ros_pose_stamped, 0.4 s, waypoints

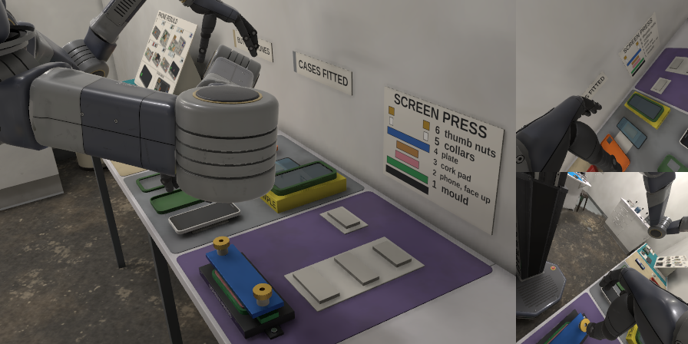R 331 -74 187, 1 0 -100, -41 91 0, 70, tips 15 5 124, 23 89 125, 6 89 125, -10 40 66, -21 39 60. L 555 251 313, 0 -1 -100, -95 31 0, 96, tips 15 12 123, 21 -106 124, 4 -106 125, -13 -107 122, -28 -104 102. Base. Camera 107 -877 610, 36 82 -44, 89 -44 -9
right_pose: {position: {x: 0.3308, y: -0.0741, z: 0.1869}, orientation: {x: -0.211, y: 0.977, z: -0.001, w: 0.004}}
right_gripper: {position: 0.0697}
right_thumb: {thumb_x: 0.0148, thumb_y: 0.0048, thumb_z: 0.1244}
right_index: {index_x: 0.0233, index_y: 0.0895, index_z: 0.1254}
right_middle: {middle_x: 0.0063, middle_y: 0.0895, middle_z: 0.1250}
right_ring: {ring_x: -0.0096, ring_y: 0.0399, ring_z: 0.0657}
right_little: {little_x: -0.0211, little_y: 0.0394, little_z: 0.0598}
left_pose: {position: {x: 0.5549, y: 0.2510, z: 0.3127}, orientation: {x: 0.586, y: -0.810, z: 0.003, w: 0.002}}
left_gripper: {position: 0.0960}
left_thumb: {thumb_x: 0.0150, thumb_y: 0.0120, thumb_z: 0.1231}
left_index: {index_x: 0.0211, index_y: -0.1056, index_z: 0.1242}
left_middle: {middle_x: 0.0040, middle_y: -0.1062, middle_z: 0.1253}
left_ring: {ring_x: -0.0126, ring_y: -0.1069, ring_z: 0.1215}
left_little: {little_x: -0.0281, little_y: -0.1044, little_z: 0.1022}
base: {forward: 0.0000, left: 0.0000, turn_left: 0.000}

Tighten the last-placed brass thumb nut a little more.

right_pose: {position: {x: 0.3236, y: -0.0750, z: 0.1989}, orientation: {x: -0.214, y: 0.977, z: 0.002, w: -0.001}}
right_gripper: {position: 0.0699}
right_thumb: {thumb_x: 0.0148, thumb_y: 0.0046, thumb_z: 0.1243}
right_index: {index_x: 0.0233, index_y: 0.0897, index_z: 0.1254}
right_middle: {middle_x: 0.0063, middle_y: 0.0897, middle_z: 0.1250}
right_ring: {ring_x: -0.0096, ring_y: 0.0400, ring_z: 0.0659}
right_little: {little_x: -0.0209, little_y: 0.0394, little_z: 0.0598}
left_pose: {position: {x: 0.5556, y: 0.2510, z: 0.3125}, orientation: {x: 0.586, y: -0.810, z: 0.003, w: 0.001}}
base: {forward: 0.0003, left: 0.0001, turn_left: 0.000}
